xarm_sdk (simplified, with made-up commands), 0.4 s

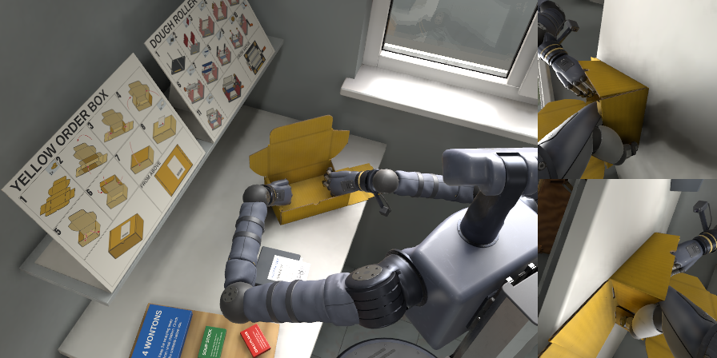R 565 -65 24, 80 -27 -53, 20 96 -19, 0, tips 13 39 124, 20 52 126, 5 50 123, -13 46 121, -27 49 109. L 612 138 22, 74 -10 -67, 33 91 23, 17, tips 15 -30 125, 20 -61 125, 4 -62 125, -13 -61 121, -28 -64 109. Base. Camera -261 660 1286, 56 -33 -76, -51 -86 0
right.set_servo_cartesian([565.2, -64.6, 24.2, -160.6, 55.7, -175.7])
right.set_gripper_position(0)
right.move_thumb(12.9, 38.8, 124.0)
right.move_index(20.1, 52.0, 126.1)
right.move_middle(4.6, 50.2, 122.9)
right.move_ring(-12.8, 46.2, 121.5)
right.move_little(-27.2, 48.8, 109.5)
left.set_servo_cartesian([611.7, 137.8, 22.0, 161.0, 44.8, 146.5])
left.set_gripper_position(147)
left.move_thumb(15.1, -29.6, 124.6)
left.move_index(20.4, -60.7, 124.8)
left.move_middle(4.3, -61.8, 125.0)
left.move_ring(-13.0, -61.4, 121.4)
left.move_little(-27.9, -63.8, 109.4)
base.move(0.0, 0.0, 0.0)

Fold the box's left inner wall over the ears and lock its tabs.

right.set_servo_cartesian([570.1, -69.2, 5.4, -159.1, 56.5, -174.1])
right.move_thumb(19.2, 72.9, 106.4)
right.move_index(19.2, 30.4, 116.3)
right.move_middle(4.3, 46.1, 121.0)
right.move_ring(-11.7, 42.4, 119.5)
right.move_little(-27.1, 48.7, 109.5)
left.set_servo_cartesian([616.3, 143.0, 27.8, 165.5, 46.9, 148.9])
left.set_gripper_position(81)
left.move_thumb(15.3, -33.6, 123.9)
left.move_index(20.5, -58.7, 124.8)
left.move_middle(4.3, -58.6, 125.0)
left.move_ring(-13.0, -55.1, 121.4)
left.move_little(-27.9, -57.0, 109.4)
base.move(0.1, 0.0, 0.0)
